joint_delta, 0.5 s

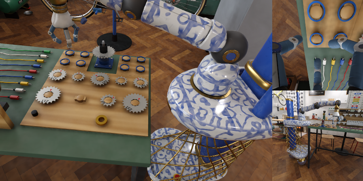R joints 19 70 -34 28 32 86 -84, 640 -295 932, -1 0 -100, 65 76 0, 60, tips 0 -46 146, 29 17 136, -30 17 136. Torso joints 531. Base. Camera 460 484 1401, -15 -69 -71, -99 13 8

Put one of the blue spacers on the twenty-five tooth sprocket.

R500507505512502477496488t500509492i498499496m503498496 B500500500
